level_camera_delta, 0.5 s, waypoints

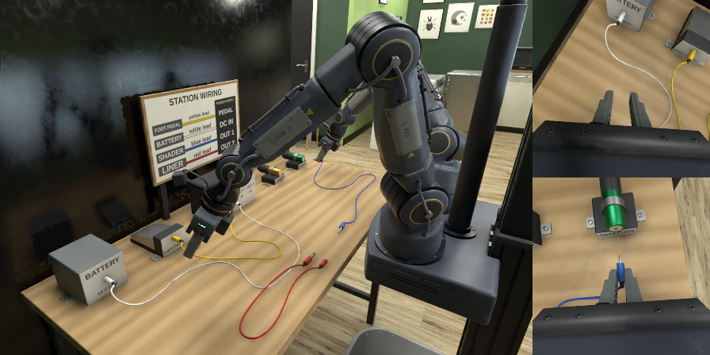R 235 514 1413, -37 89 28, 60 0 80, 10. L -163 422 606, -47 88 9, 18 0 98, 24. Base. Camera 1398, 0 39 92, 100 1 0

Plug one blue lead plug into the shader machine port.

R479508515500494500490 L500500500 B500500500
